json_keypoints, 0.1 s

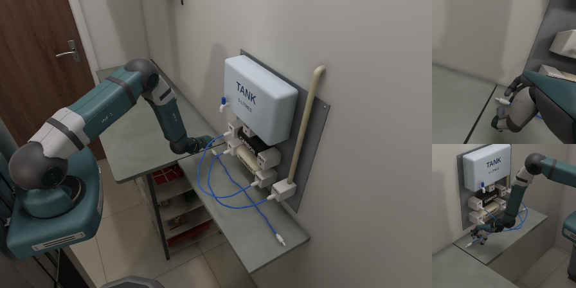R 556 376 918, 8 51 -86, 99 7 13, 17, tips 17 24 106, 17 69 107, 6 44 74. Camera 287 -561 1775, 26 71 -65, 94 -34 0
{"arm": {"points": [546.3, 315.4, 1020.9, 537.5, 375.0, 915.5, 574.1, 377.5, 920.4], "thumb": [17.1, 24.5, 106.4], "index": [16.9, 69.5, 107.5], "middle": [5.8, 43.5, 73.9]}}

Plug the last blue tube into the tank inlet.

{"arm": {"points": [572.9, 303.5, 976.4, 569.1, 380.7, 882.8, 606.0, 377.1, 885.7], "thumb": [17.1, 23.8, 106.2], "index": [16.8, 69.2, 107.3], "middle": [5.7, 43.6, 74.0]}}
